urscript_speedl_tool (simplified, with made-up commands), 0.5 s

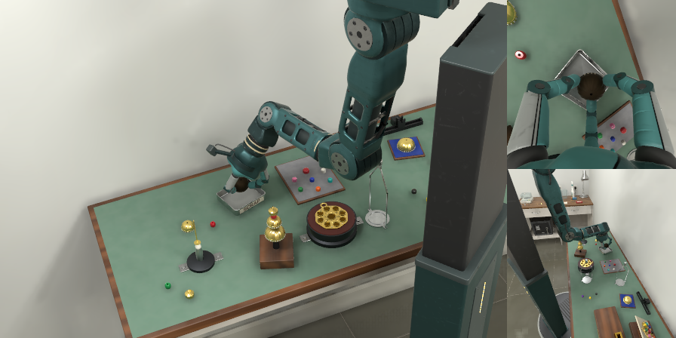R -137 1297 1469, -25 91 34, 63 -11 77, 42, tips 0 -29 152, 25 15 152, -25 15 152. Base. Camera 2179, -5 65 76, 100 8 0

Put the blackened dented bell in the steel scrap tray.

speedl(in_tool([-0.014, -0.005, 0.059, 0.00, 0.00, -0.01]), a=5)
rq_move(208)
set_thumb([0.000, 0.000, 0.000])
set_index([0.000, 0.000, 0.000])
set_middle([0.000, 0.000, 0.000])
set_base([0.000, 0.000, 0.000])
